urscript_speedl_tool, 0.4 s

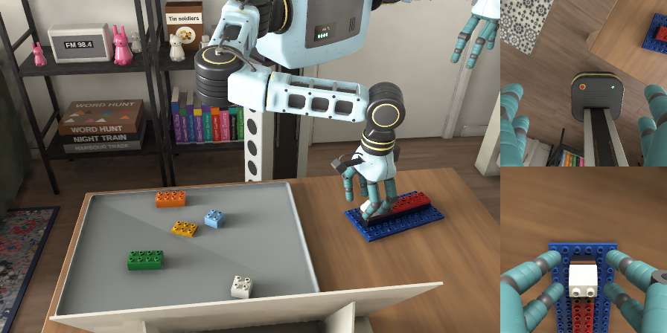R 230 589 700, -1 100 1, -38 -1 92, 42, tips 19 -29 131, 19 29 131, -19 29 131, -19 -29 131. L 500 368 937, 0 100 0, -82 0 -57, 112, tips 19 66 131, 19 -66 131, -19 -66 131, -19 66 131. Base. Camera 655, -1 58 81, 100 1 0

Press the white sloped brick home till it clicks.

speedl(in_tool([0.000, -0.002, 0.017, 0.00, 0.00, 0.02]), a=5) # right
rq_move(160) # right
set_thumb([0.000, 0.000, 0.000]) # right
set_index([0.000, 0.000, 0.000]) # right
set_middle([0.000, 0.000, 0.000]) # right
set_ring([0.000, 0.000, 0.000]) # right
speedl(in_tool([0.000, 0.000, 0.000, 0.00, 0.00, 0.00]), a=5) # left
rq_move(0) # left
set_thumb([0.000, 0.000, 0.000]) # left
set_index([0.000, 0.000, 0.000]) # left
set_middle([0.000, 0.000, 0.000]) # left
set_ring([0.000, 0.000, 0.000]) # left
set_base([0.000, 0.000, 0.000])
